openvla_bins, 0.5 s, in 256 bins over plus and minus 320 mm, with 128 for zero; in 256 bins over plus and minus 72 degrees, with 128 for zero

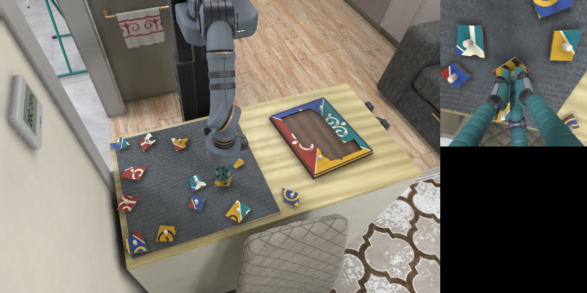R 10 101 1007, 0 60 80, 21 -78 59, 10. Base. Camera 921, 0 -59 -81

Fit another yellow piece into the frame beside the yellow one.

162 112 123 128 142 147 0 128 128 128
